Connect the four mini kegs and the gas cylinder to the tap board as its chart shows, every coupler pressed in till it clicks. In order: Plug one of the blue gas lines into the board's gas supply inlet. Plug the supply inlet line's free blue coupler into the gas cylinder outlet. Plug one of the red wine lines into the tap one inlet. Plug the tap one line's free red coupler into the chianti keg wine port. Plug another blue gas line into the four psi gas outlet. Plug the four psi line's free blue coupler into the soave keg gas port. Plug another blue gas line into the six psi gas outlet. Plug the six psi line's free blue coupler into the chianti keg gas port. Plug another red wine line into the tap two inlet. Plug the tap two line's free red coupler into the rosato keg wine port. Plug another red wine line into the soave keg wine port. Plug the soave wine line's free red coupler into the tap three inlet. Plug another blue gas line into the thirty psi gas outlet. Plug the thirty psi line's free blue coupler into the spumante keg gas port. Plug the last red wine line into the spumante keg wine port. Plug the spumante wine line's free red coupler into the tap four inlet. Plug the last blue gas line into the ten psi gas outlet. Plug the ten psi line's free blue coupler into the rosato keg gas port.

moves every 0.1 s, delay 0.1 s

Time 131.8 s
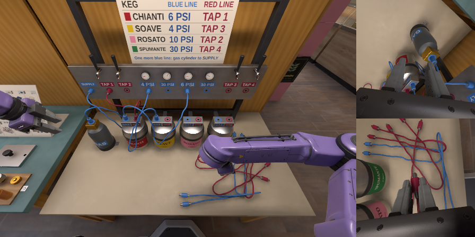C548 R547634304544588520510517402017e608578286 L381604331515594531464476590038e364570232 E501548

R425478501508487510500
R424478503509487511500
R424478504510487511500
R424477504511486511500
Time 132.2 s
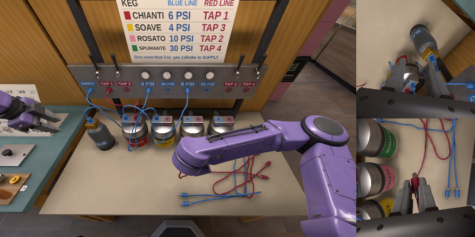C548 R517624305527589537524531408017e584574300 L381603331515594531464476590038e364570232 E501548

R424477505511486511500
R424476507512485512500
R425476508512485512500
R425475510514484513500
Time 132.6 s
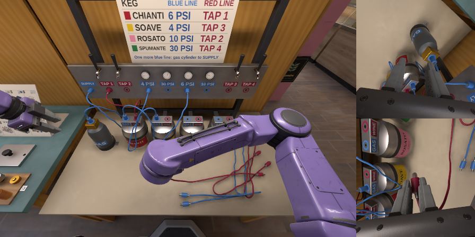C548 R493617307511586551533545417017e570573304 L381603331515594531464476590038e364570232 E501548

R426474511514484513500
R427472512515484513500
R428471513516483513500
R429471515517483513500
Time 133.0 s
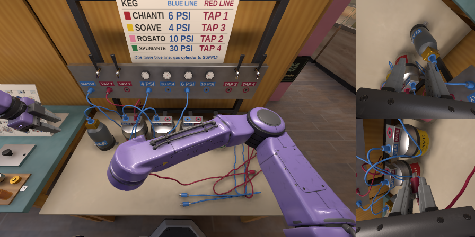C548 R464606311485574566541565436017e551573304 L381603331515594531464476590038e364570232 E501548

R430470517518482514500
R433470520519482514500
R437471525520481514500
R445476534521481513500
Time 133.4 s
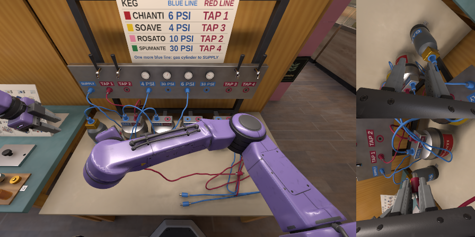C548 R443597317463557574541581458017e543576302 L381603331515594531464476590038e364570232 E501548

R455482544520481512500
R472493555518483509500
R488503564515486507500
R501513569511489504500e521524499
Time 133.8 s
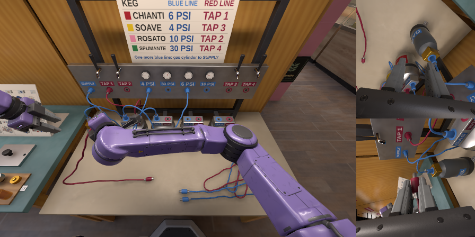C548 R428592337440531573535593489016e543589301 L381603331515594531464476590038e365570232 E501548

R508518571508492503500
R512521571505495501500
R513523570503497501500
R511520564
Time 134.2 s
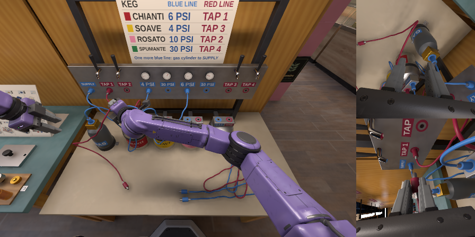C548 R430599362434525571534594499016e547595300 L381604331515594531464476590038e364570232 E501548

R509517556
R506512543
R504509532
R502505518
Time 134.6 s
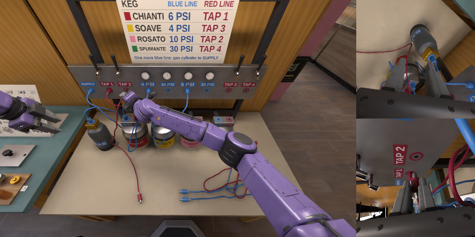C548 R433604378433524570534594500016e544594300 L381604331515594531464476590038e364570232 E501548

hold
hold
hold
hold
